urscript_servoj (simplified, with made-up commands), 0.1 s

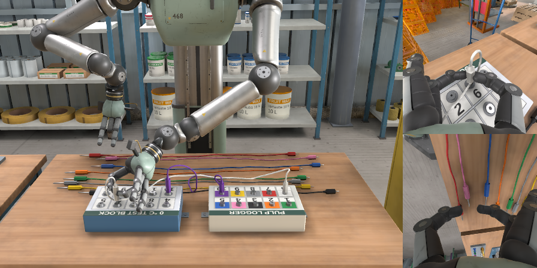R joints -8 68 -41 141 -78 -60 142, 193 -310 94, 10 -11 -99, 100 1 10, 24, tips 0 -22 129, 23 102 129, 0 20 130, -23 102 129. L joints 44 3 -98 66 21 -28 147, 595 -211 96, 72 -56 -42, -62 -78 -3, 8, tips 0 14 128, 23 -89 140, 0 -12 131, -23 -88 140. Torso joints 880. Base. Camera 1563 67 671, -92 -3 -38, -3 100 -2
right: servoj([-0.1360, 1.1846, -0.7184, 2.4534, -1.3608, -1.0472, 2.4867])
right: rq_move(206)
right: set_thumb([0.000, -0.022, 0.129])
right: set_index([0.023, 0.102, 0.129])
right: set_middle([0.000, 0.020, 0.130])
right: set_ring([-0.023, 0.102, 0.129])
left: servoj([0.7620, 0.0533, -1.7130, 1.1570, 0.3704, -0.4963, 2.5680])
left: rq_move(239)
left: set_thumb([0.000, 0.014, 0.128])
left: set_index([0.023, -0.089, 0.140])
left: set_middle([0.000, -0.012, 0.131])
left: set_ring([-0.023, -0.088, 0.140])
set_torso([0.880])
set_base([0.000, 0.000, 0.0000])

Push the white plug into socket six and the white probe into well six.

right: servoj([-0.1358, 1.1824, -0.7205, 2.4553, -1.3650, -1.0516, 2.4918])
right: set_thumb([0.000, -0.023, 0.129])
right: set_index([0.023, 0.102, 0.130])
right: set_ring([-0.023, 0.102, 0.130])
left: servoj([0.7693, 0.0732, -1.7015, 1.2031, 0.3641, -0.5173, 2.5612])
left: rq_move(255)
left: set_thumb([0.000, -0.007, 0.113])
left: set_index([0.023, -0.084, 0.143])
left: set_middle([0.000, 0.022, 0.100])
left: set_ring([-0.023, -0.081, 0.144])
